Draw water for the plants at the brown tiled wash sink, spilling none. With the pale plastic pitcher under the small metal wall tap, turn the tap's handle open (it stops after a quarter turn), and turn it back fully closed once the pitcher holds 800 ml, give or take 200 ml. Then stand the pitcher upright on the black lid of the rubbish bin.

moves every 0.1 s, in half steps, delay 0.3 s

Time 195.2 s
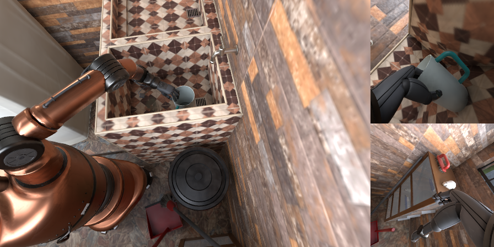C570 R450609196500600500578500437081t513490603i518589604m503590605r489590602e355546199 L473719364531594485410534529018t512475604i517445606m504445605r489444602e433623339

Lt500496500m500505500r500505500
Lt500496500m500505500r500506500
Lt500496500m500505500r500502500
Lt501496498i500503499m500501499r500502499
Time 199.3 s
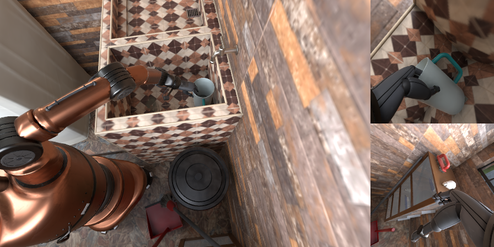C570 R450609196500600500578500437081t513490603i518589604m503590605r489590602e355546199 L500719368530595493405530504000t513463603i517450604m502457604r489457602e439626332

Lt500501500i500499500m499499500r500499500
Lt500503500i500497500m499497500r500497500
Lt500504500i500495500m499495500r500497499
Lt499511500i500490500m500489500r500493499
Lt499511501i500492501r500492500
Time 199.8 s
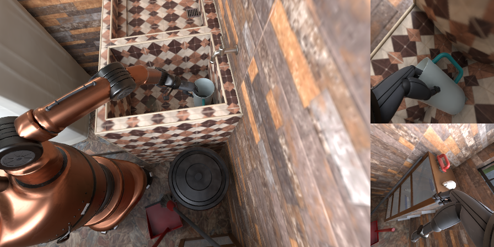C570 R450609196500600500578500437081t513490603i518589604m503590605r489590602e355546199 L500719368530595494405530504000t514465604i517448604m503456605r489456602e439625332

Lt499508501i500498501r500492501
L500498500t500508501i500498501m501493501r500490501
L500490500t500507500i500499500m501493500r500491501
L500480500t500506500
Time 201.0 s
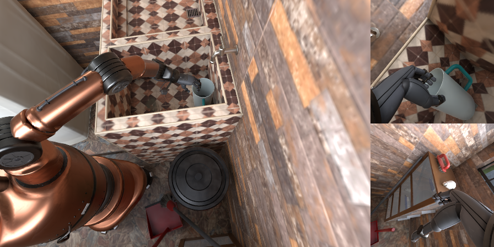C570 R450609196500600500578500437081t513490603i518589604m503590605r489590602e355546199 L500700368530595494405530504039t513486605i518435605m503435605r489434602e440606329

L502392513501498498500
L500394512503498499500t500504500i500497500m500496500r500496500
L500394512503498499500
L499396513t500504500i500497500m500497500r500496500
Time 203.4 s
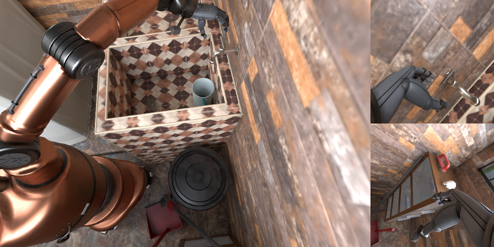C570 R450609196500600500578500437081t513490603i518589604m503590605r489590602e355546199 L522628380534594500406534500060t512497605i518424605m503425605r489424602e435584324

L498536499
L488524498
L479512497
L479502497e500480488
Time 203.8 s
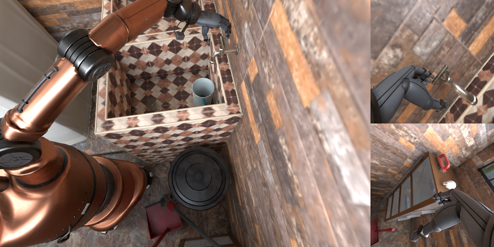C570 R450609196500600500578500437081t513490603i518589604m503590605r489590602e355546199 L524636380534594499406534502060t512497605i518424605m503425605r489424602e436590327

L483500497
L486500497i500505501
L485498498
L485498498i501510501m501500500
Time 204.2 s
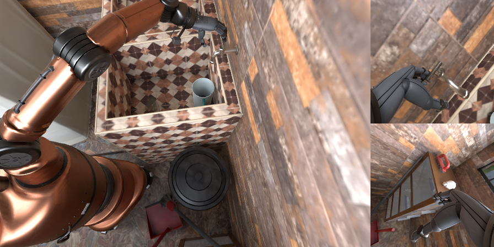C570 R451609196500600500578500437081t513490603i518589604m503590605r489590602e355546199 L521638379534594499406534502063t512497605i517418604m503425605r489424602e436586325

L485498498i502513502
L486496497i502515502
L486496497i502517502
L484498496i502519502m501502501
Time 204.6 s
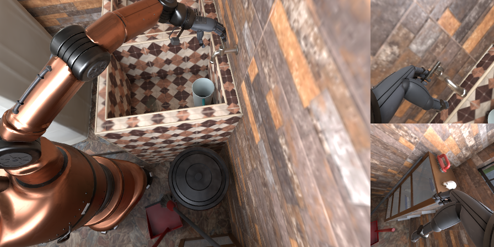C570 R451609196500600500578500437081t513490603i518589604m503590605r489590602e355546200 L519638379534594499406534501065t512497605i516415604m503423605r489424602e436585324

L485498494i502520502
L486498492i503522501m500501500
L486498492i503522501
L489498491i503522501m499499500
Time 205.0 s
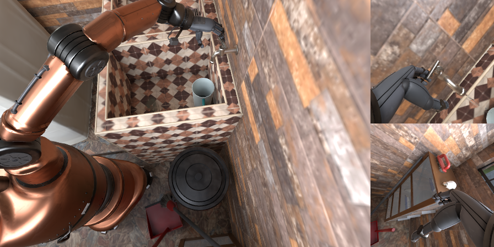C570 R451609196500600500578500437081t513490603i518589604m503590605r489590602e355546199 L518638379534594499406534501064t512497605i516417604m504424606r489424602e435583324

L490500490i503520501
L490500490i503519500
L491502488
L491502488
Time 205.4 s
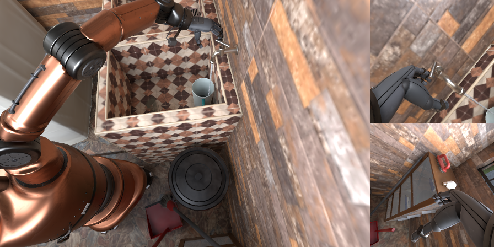C570 R451609196500600500578500437081t513490603i518589604m503590605r489590602e355546199 L517638378534594499406534501060t512497605i516424605m503424606r489424602e435582323

L491502488i503515500
L494502487i504513500
L496504486i504510500
L497504485i504507500
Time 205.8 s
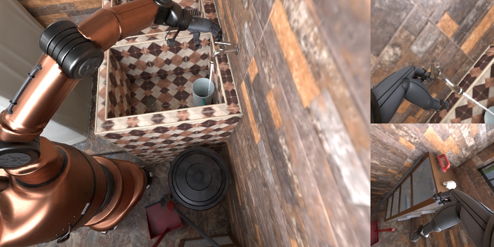C570 R450609196500600500578500437081t513490603i518589604m503590605r489590602e355546199 L516638378534594499406534500058t512497605i516430605m503424606r489424602e434580322

L499504486i503505500
L499504486i503504500
Li503502501
L501504489i503501501
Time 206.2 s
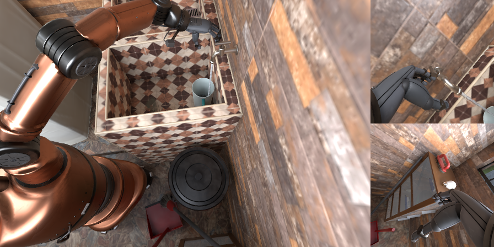C570 R450609196500600500578500437081t513490603i518589604m503590605r489590602e355546199 L516637377535594500406535500056t512497605i518432606m503424606r489424602e434579322

L501504494i503501501
L504504505i503501500
L510504515i503500500
L523504513i502499499
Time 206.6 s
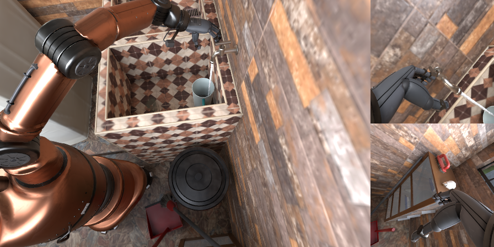C570 R450609196500600500578500437081t513490603i518589604m503590605r489590602e355546199 L515638377535594499406535500058t512497605i518429606m503424606r489424602e434579322

L535500511i502497499
L533498507i498496500
L526498503i497496500
L513498501
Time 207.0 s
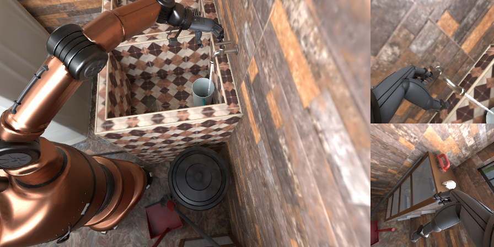C570 R450609196500600500578500437081t513490603i518589604m503590605r489590602e355546199 L520638379534594499406534502058t512497605i521429606m503424606r489424602e436587325

hold
Li499499500
hold
L500500500
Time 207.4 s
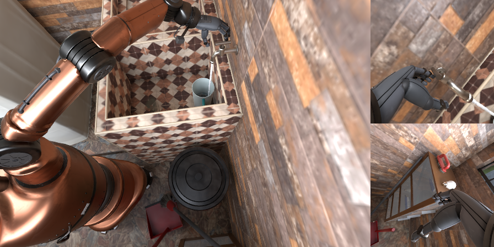C570 R450609196500600500578500437081t513490603i518589604m503590605r489590602e355546200 L524638380534594499406534502060t512497605i518425606m503424606r489424602e437591326

hold
hold
hold
hold
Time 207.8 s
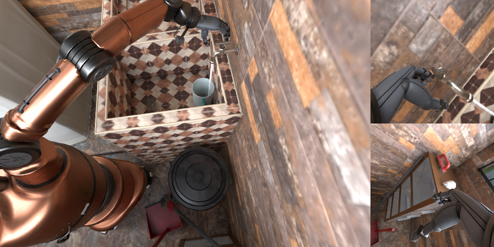C570 R450609196500600500578500437081t513490603i518589604m503590605r489590602e355546199 L524638380534594499406534502060t512497605i518424606m503424606r489424602e437591326

hold
hold
hold
hold
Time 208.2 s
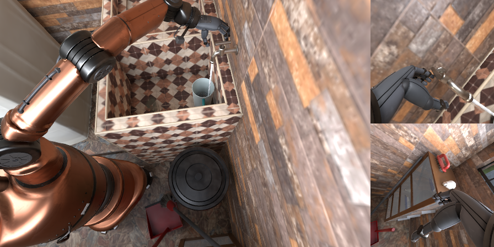C570 R450609196500600500578500437081t513490603i518589604m503590605r489590602e355546199 L524638380534594499406534502060t512497605i518424606m503424606r489424602e437591326

hold
hold
hold
hold
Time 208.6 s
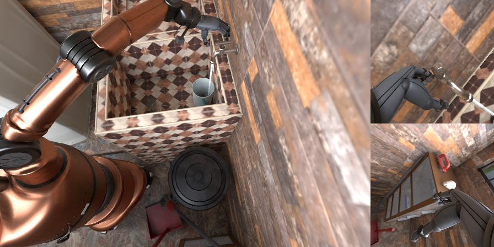C570 R450609196500600500578500437081t513490603i518589604m503590605r489590602e355546199 L524638380534594499406534502060t512497605i518424606m503424606r489424602e437591326

hold
hold
hold
hold
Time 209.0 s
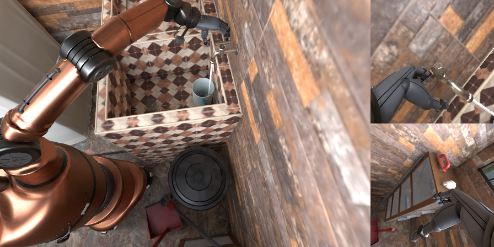C570 R450609196500600500578500437081t513490603i518589604m503590605r489590602e355546199 L524638380534594499406534502060t512497605i518424606m503424606r489424602e437591326

hold
hold
hold
hold
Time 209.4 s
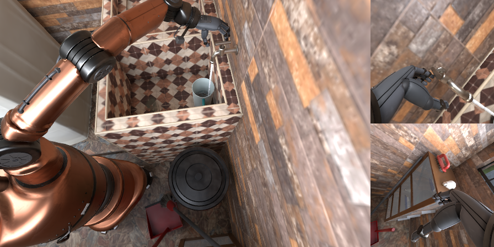C570 R450609196500600500578500437081t513490603i518589604m503590605r489590602e355546199 L524638380534594499406534502060t512497605i518424606m503424606r489424602e437591326

hold
hold
hold
hold
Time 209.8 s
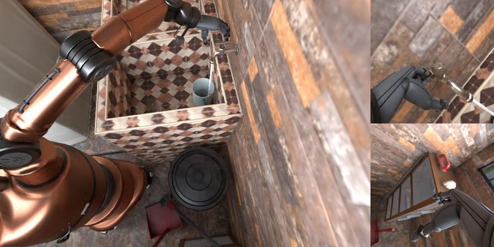C570 R450609196500600500578500437081t513490603i518589604m503590605r489590602e355546199 L524638380534594499406534502060t512497605i518424606m503424606r489424602e437591326

hold
L500498493
L501498487
L501498482
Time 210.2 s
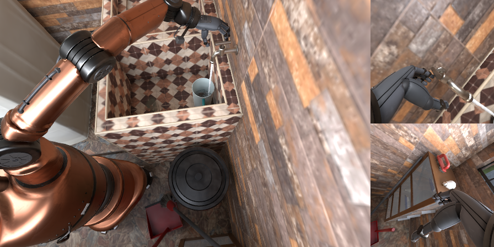C570 R450609196500600500578500437081t513490603i518589604m503590605r489590602e355546199 L524638380534594499406534502060t512497605i518424606m503424606r489424602e437591326

L502500480
L503500483500502500500
L504498484i502500500
L504500484
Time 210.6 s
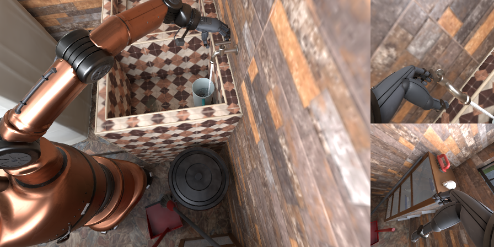C570 R450609196500600500578500437081t513490603i518589604m503590605r489590602e355546200 L524638378534594500406534501060t512497605i516424606m503424606r489424602e437587324

R499500497 L504500481i504501500
L503500479
Li506501500
L504500477500506500500
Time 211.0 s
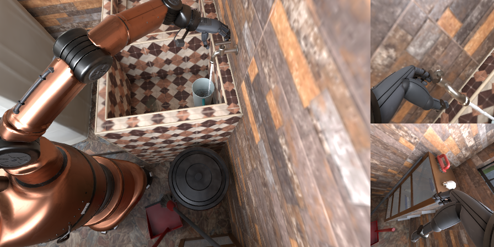C570 R450609196500600500578500437081t513490603i518589604m503590605r489590602e355546200 L524638377534594500406534501060t512497605i514424605m503424606r489424602e437586323

L502498476i507501500
L503498474
L502498476i508503501
L500498475i508504501
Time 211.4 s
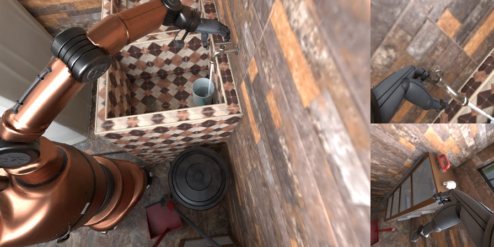C570 R450609197500600500578500437081t513490603i518589604m503590605r489590602e355546200 L523638376534594500406534500061t512497605i514422604m503424606r489424602e437585322

L500498477i508505501
L500498477i508507501
L497498477500508500500
L496498479i507509502
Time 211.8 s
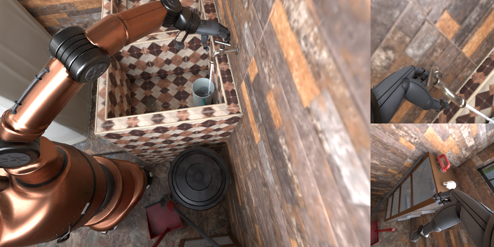C570 R450609196500600500578500437081t513490603i518589604m503590605r489590602e355546200 L523638374534594499406534500062t512497605i515420604m503424606r489424602e437583321

L494498483
L493498484i506511502
L492500486i505512501
R498500496 L491502488i504513501
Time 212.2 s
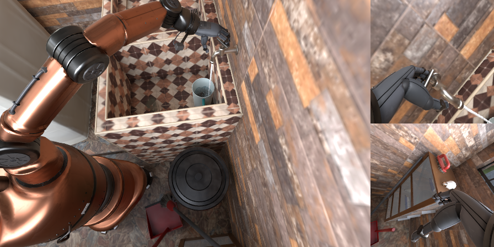C570 R450609196500600500578500437081t513490603i518589604m503590605r489590602e355546200 L523638373534594498406534501063t512497605i518420605m503424606r489424602e436582321

L491502488i502513501
L490502490i502513501
L488502493i501514500
hold
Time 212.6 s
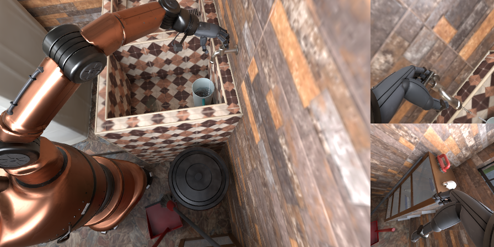C570 R450609196500600500578500437081t513490603i518589604m503590605r489590602e355546199 L522638371534594498406534502062t512497605i521421605m503424606r489424602e436581320

L489502496i500516500
hold
L490500497503504499500i500517501
L490500497i500518501r501500500
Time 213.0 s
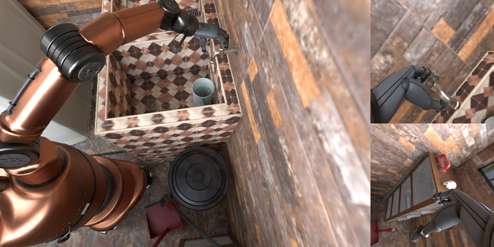C570 R451609196500600500578500437081t513490603i518589604m503590605r489590602e355546199 L522638371534594498406534502063t512497605i521420605m503423606r489424602e436580320

Li499518501
Li499519500
L494500499i499520500
L500500500i500520500
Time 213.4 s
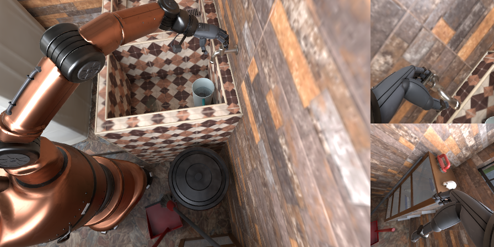C570 R451609196500600500578500437081t513490603i518589604m503590605r489590602e355546199 L522638371534594499406534503062t512497605i519421605m503423606r490424602e436580320

L505498503i500519500
L511494504
L507482504500500500500
L496470502t500499500m500502500r500501500
